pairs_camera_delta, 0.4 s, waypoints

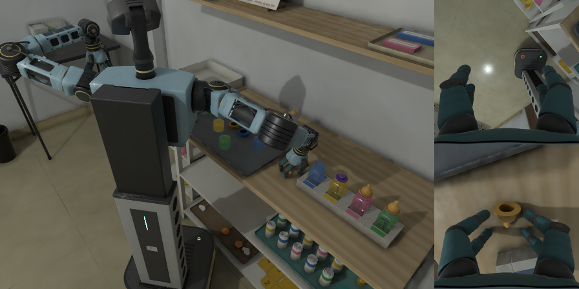R 314 111 1261, -9 65 76, 91 -26 33, 52, tips 19 -34 131, 19 34 131, -19 34 131, -19 -34 131. L -526 -304 1348, 0 78 62, 99 11 -13, 112, tips 19 66 131, 19 -66 131, -19 -66 131, -19 66 131. Base. Camera 893, 0 -78 -62

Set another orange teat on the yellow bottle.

R: position x=+0 y=+0 z=+0 grip=-25 thumb thumb_x=+0 thumb_y=+13 thumb_z=+0 index index_x=+0 index_y=-12 index_z=+0 middle middle_x=+0 middle_y=-12 middle_z=+0 ring ring_x=+0 ring_y=+12 ring_z=+0 | base forward=+0 left=+0 turn_left=+0.0
